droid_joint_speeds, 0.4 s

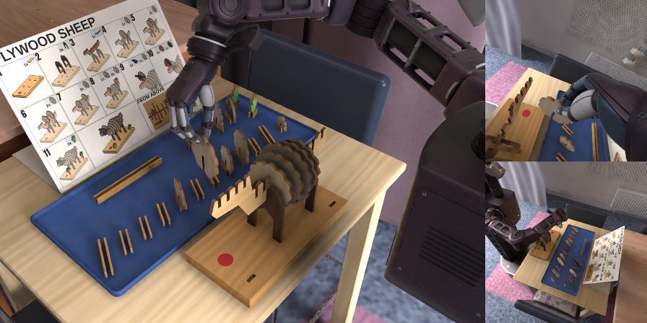R joints 103 23 -89 87 125 -66 -12, 449 69 240, -28 2 -96, 18 98 -4, 2, tips 13 34 104, 18 48 104, 4 48 103, -8 34 55, -18 33 50. Torso joints 529. Base. Camera -8 492 712, 50 -57 -65, -75 -66 0

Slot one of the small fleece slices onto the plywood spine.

[0.15, 0.30, 0.16, 0.48, 0.26, -0.27, -0.10, 1.00, 0.000, 0.000, 0.000, 0.000, 0.000, 0.000, 0.000, 0.000, 0.000, 0.000, 0.000, 0.000, 0.000, 0.000, 0.000, 0.002, 0.000, 0.000, 0.000]
